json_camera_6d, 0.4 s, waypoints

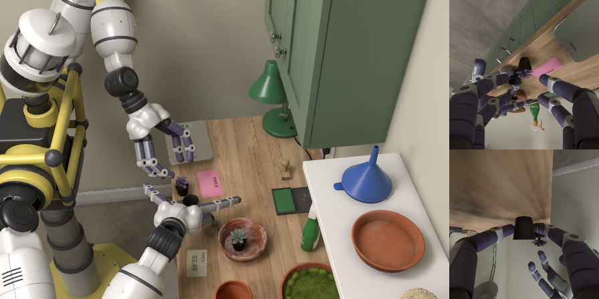R -116 171 1909, 18 -30 94, -98 -14 14, 43, tips 29 -34 229, 29 35 237, -29 160 210, -29 -160 210. L -174 53 1910, 49 81 32, 61 -58 54, 73, tips 29 49 235, 29 -49 235, -29 -48 234, -29 49 235. Camera 1559, -1 -69 -73
{"right": {"position": [-0.116, 0.171, 1.909], "rotation": [-0.084, 0.943, 0.322, -0.981, -0.135, 0.141], "gripper": 0.043, "thumb": [0.029, -0.034, 0.229], "index": [0.029, 0.035, 0.237], "middle": [-0.029, 0.160, 0.210], "ring": [-0.029, -0.160, 0.210]}, "left": {"position": [-0.174, 0.053, 1.910], "rotation": [-0.626, 0.067, 0.777, 0.611, -0.578, 0.541], "gripper": 0.073, "thumb": [0.029, 0.049, 0.235], "index": [0.029, -0.049, 0.235], "middle": [-0.029, -0.048, 0.234], "ring": [-0.029, 0.049, 0.235]}}

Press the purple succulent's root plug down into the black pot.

{"right": {"position": [-0.115, 0.171, 1.909], "rotation": [-0.084, 0.943, 0.323, -0.981, -0.135, 0.141], "gripper": 0.028, "thumb": [0.029, -0.027, 0.227], "index": [0.029, 0.024, 0.235], "middle": [-0.029, 0.160, 0.210], "ring": [-0.029, -0.160, 0.210]}, "left": {"position": [-0.137, 0.104, 1.926], "rotation": [-0.627, 0.066, 0.776, 0.611, -0.576, 0.542], "gripper": 0.073, "thumb": [0.029, 0.049, 0.235], "index": [0.029, -0.050, 0.235], "middle": [-0.029, -0.048, 0.234], "ring": [-0.029, 0.049, 0.235]}}
